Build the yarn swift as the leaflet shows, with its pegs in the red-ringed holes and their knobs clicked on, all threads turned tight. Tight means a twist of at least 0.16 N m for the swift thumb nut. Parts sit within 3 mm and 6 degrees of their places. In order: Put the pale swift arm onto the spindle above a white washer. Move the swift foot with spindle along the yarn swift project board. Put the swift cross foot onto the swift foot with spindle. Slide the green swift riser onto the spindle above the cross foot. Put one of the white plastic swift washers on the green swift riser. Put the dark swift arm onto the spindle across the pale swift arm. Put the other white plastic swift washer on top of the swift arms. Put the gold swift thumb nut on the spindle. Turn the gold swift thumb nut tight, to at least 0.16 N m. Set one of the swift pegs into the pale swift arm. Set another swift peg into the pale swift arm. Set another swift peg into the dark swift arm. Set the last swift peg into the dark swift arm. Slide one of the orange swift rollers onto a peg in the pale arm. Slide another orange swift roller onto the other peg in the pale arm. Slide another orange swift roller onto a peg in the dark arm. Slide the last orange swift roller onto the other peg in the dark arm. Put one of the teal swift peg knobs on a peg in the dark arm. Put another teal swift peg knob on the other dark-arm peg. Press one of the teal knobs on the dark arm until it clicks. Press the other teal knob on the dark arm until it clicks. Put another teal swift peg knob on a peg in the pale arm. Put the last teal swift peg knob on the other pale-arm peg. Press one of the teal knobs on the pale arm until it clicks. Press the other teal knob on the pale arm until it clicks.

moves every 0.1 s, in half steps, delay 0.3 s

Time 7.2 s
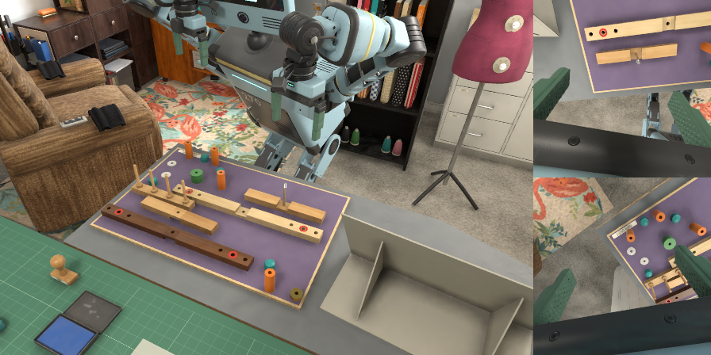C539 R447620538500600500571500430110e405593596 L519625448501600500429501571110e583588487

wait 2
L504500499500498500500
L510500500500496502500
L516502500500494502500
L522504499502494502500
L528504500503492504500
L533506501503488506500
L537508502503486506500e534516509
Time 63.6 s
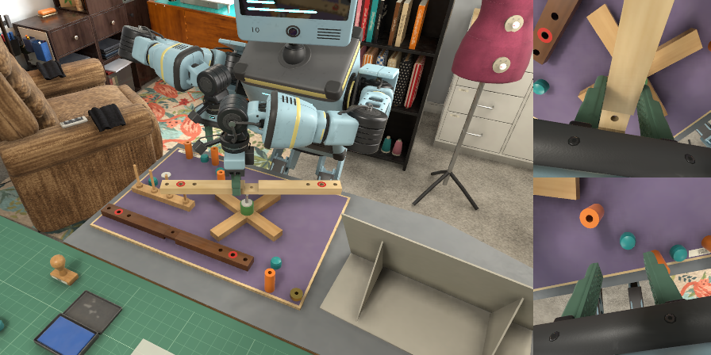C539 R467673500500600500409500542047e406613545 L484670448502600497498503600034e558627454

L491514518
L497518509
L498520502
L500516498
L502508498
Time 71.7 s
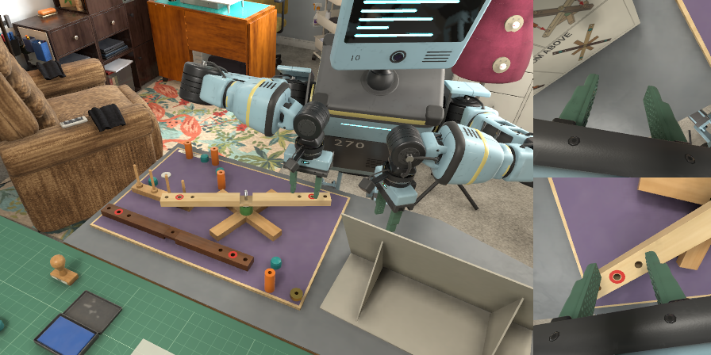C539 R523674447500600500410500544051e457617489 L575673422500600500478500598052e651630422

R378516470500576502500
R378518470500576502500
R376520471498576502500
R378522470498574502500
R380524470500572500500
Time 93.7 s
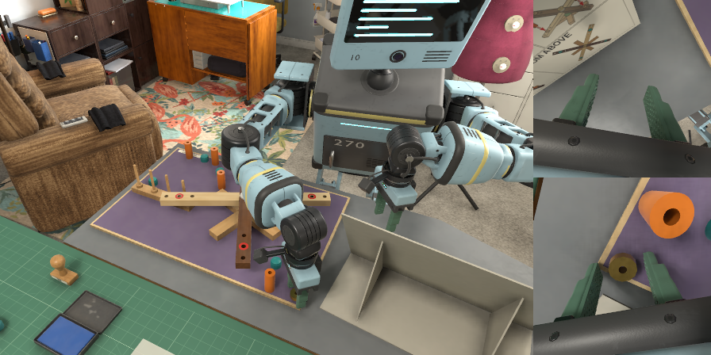C539 R520699387500600500472500596047e487644456 L575673422500600500478500598052e651630422

R500500500500500500460
R500500500500500500460
hold
hold
hold
R500486500
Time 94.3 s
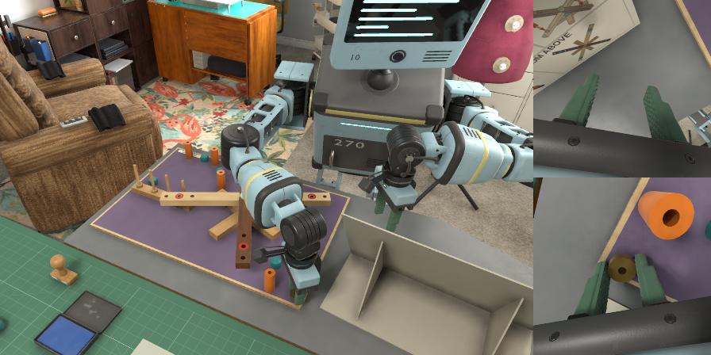C539 R520699387500600500472500596029e486644456 L575673422500600500478500598052e651630422

R500460500
R500426500
R500398500
R496390511500494500500
R486404530500480500500
R472426557502464500500
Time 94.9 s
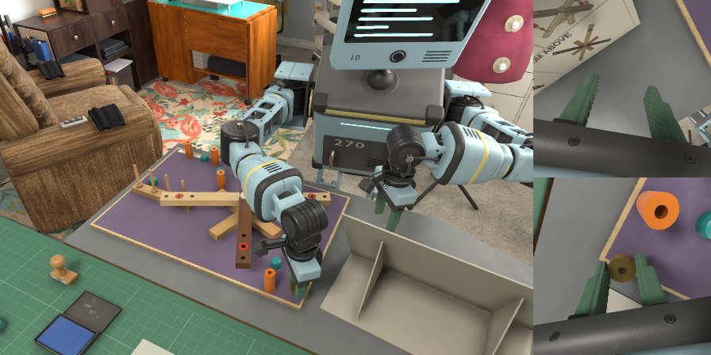C539 R520688387500600500472500596029e487637456 L575673422500600501478499598052e651630422

R460442583502448500500
R451456603502436500500
R446466611502430500500
R449474613502430500500e416492582
R449478613502428502500e423478593
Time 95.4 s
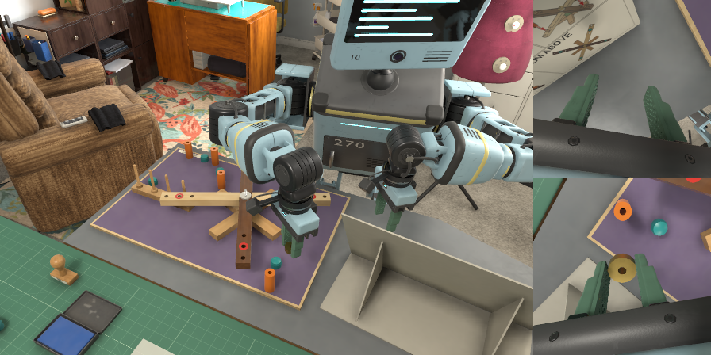C539 R513666401500600499444501583029e472629467 L575673422500600501478499598052e651630422

R447482615502428502500e428492596
R447488615502428500500e434510595
R446496611504430499500e442520594
R451504603504436499500
R461514585502446500500
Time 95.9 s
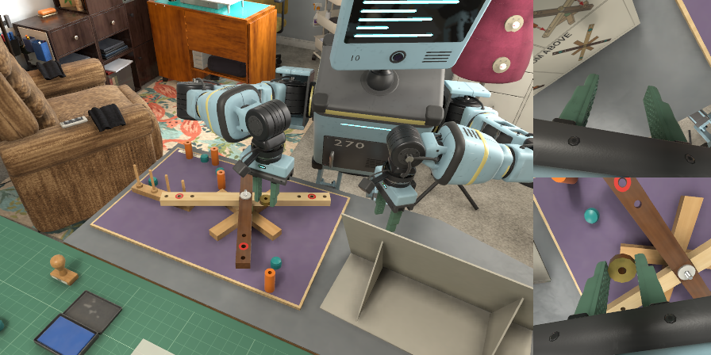C539 R500660432499600498405500531029e451628492 L575673422500600500478500598052e651630422

R473522559502462500500
R487520532502480500500
R496512511502492500500
hold
R500500500
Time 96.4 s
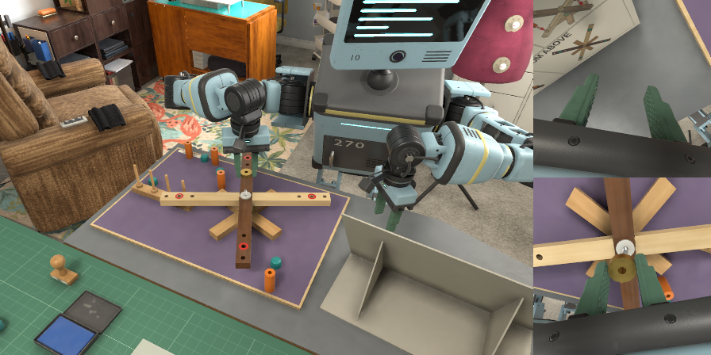C539 R489663454500600499401500484029e442634510 L575673422500600500478500598052e651630422

hold
hold
hold
R500518502
R500534502
R500542502
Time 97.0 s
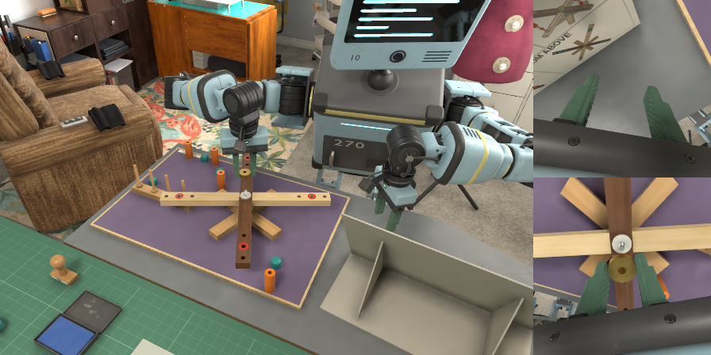C539 R489663454500600500402500482029e442634510 L575673422500600500478500598052e651630422

R500538502
R500532502
R500526502
R500518500
R502510500
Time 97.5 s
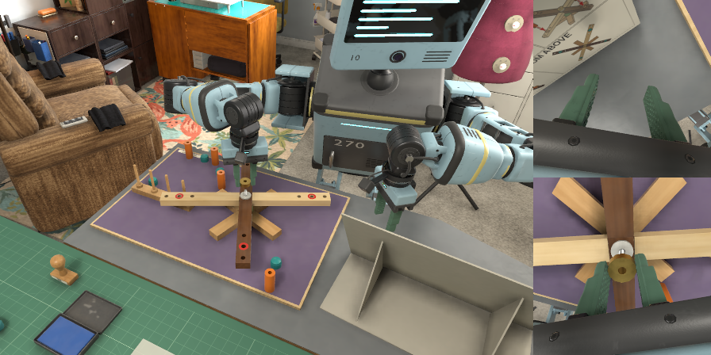C539 R489673455500600500402500482029e441638512 L575673422500600501478500598052e651630422

R500504500
R498504502
R498504500
R498504498
R500506498
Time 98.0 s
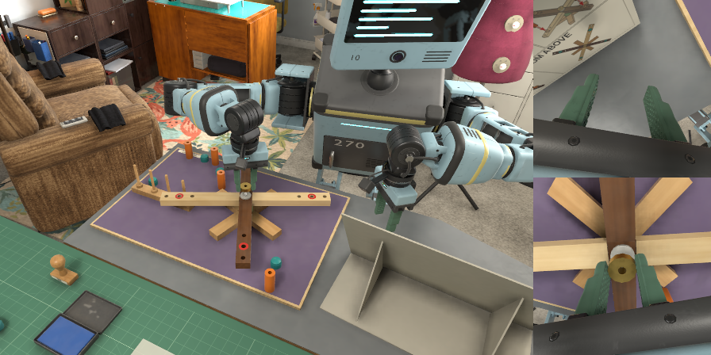C539 R489676455500600500402500482029e441639512 L575673422500600501478500598052e651630422

R500508500
R500508502
R500508502
R500506500
hold
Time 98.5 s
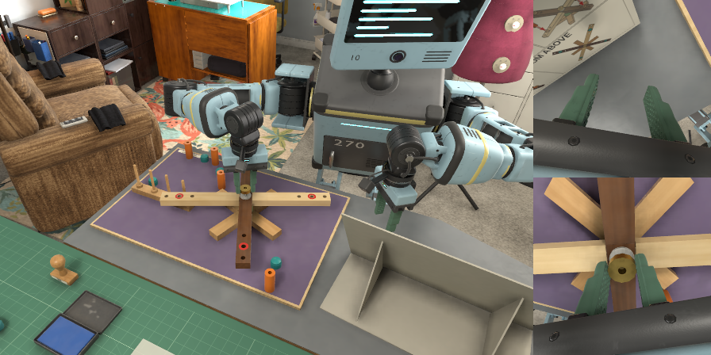C539 R489677455500600500402500482029e441639512 L575673422500600501478500598052e651630422

hold
R500502502500542500500e502490502
R500502502500584500500
R500502502500602500500
R500502500500604500500
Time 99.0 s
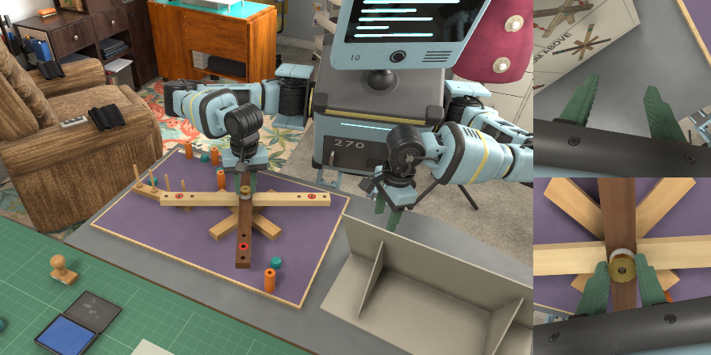C539 R489678455500600500400500493029e441639512 L575673422500600500478500598052e651630422

R500502500500604500500
R500502500500604500500e499494504
R500502500500604500500
R500502500500606500500
R500502500500604500500
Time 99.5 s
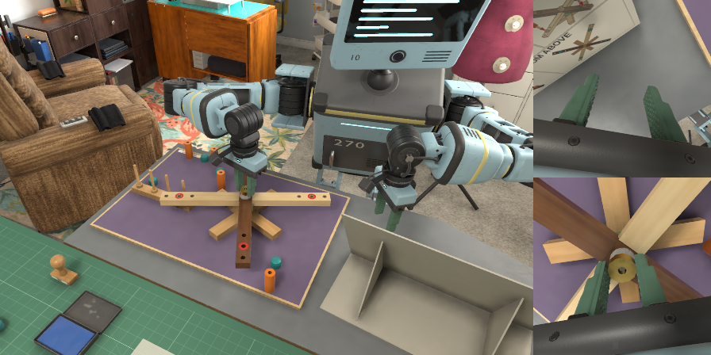C539 R489678455500600500437500577029e441638513 L575673422500600501478499598052e651630422

R500502500500602500500e500494502
R500502500500604500500
R500502500500596500500
R500502500500562500500
hold
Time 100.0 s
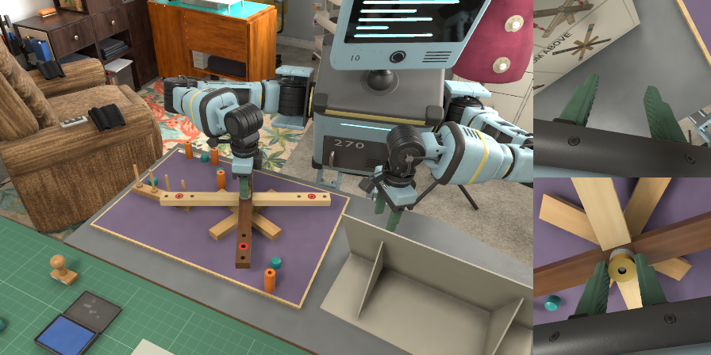C539 R489678455500600500528500596029e441637513 L575673422500600501478500598052e651630422

hold
hold
R500502500500500500515
hold
hold
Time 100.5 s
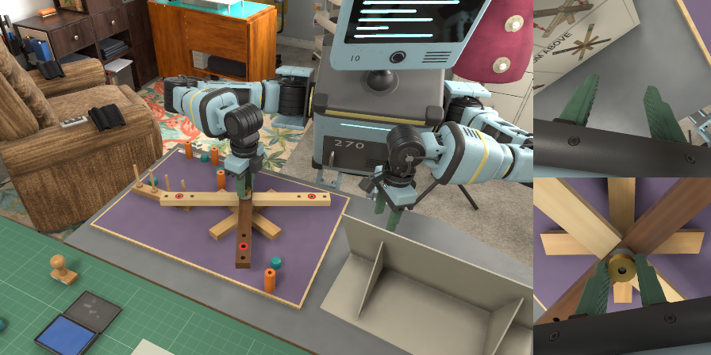C539 R489678455500600500553500585029e441637513 L575673422500600500478500598052e651630422

hold
R500500500498472500500
R500500500500426500500e500500500
R500500500500394500500
R500500500500382500500
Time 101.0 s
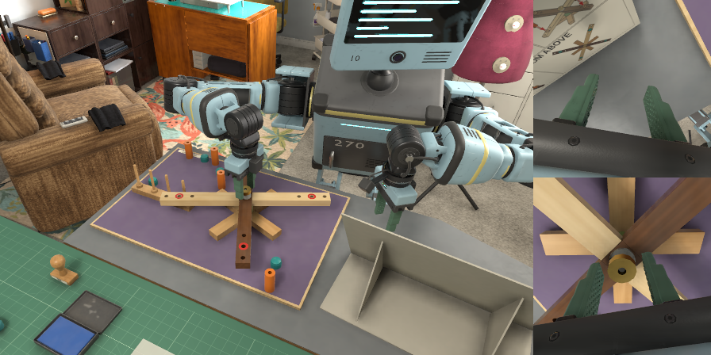C539 R489678455500600500546500589044e441637513 L575673422500600501478500598052e651630422

R500500500500380502500e502498498
R500500500500380502500
R502500500500380500500
R500500500500380500500
R500500500500380500500
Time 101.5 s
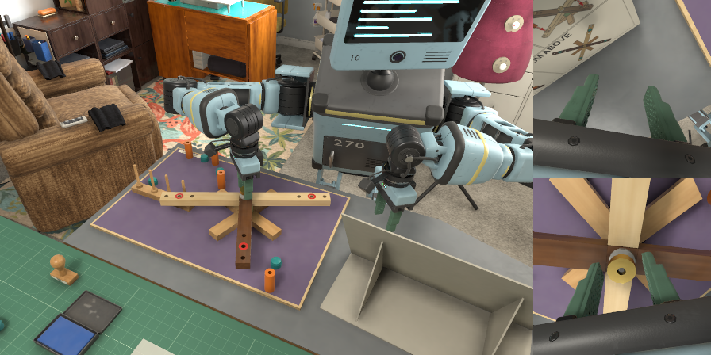C539 R489678455500600500446500584044e441638513 L575673422500600501478500598052e651630422

R500500500500382500500e500502500
R500500500500382502500
R500500500500382502500
R500502500502380500500e502502498
R500500500502380500500
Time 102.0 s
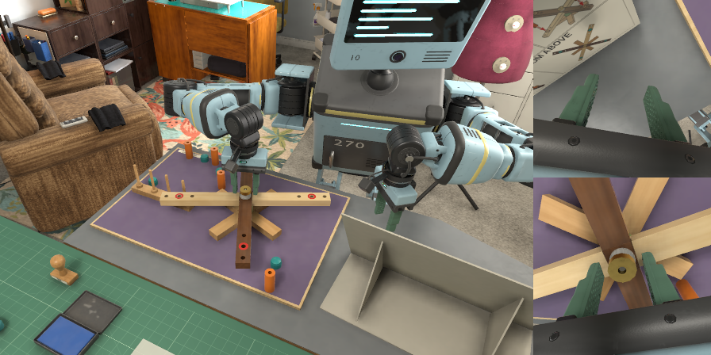C539 R489678455500600499401500489044e441639513 L575673422500600500478500598052e651630422

R500498500500382500500
R500500500500380500500
R500502500500382500500e502500500
R500500500500380500500
R500500500500380500500
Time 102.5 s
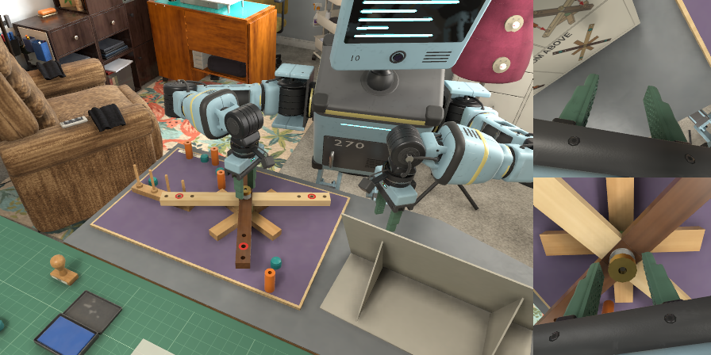C539 R489678455500600500465500406044e441641512 L575673422500600500478500598052e651630422

R500500500500380502500
R500500500500382502500e499502496
R500500500502380500500
R500500500502382500500
R500500500500380500500e500500498
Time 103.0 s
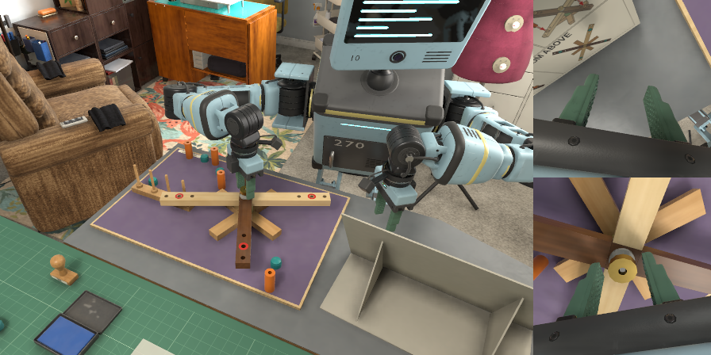C539 R489678455500600499569500427044e441642512 L575673422500600501478500598052e651630422

R500500500500380502500
R500500500500380502500
R500500500500406500500
R500500500500454500500
hold
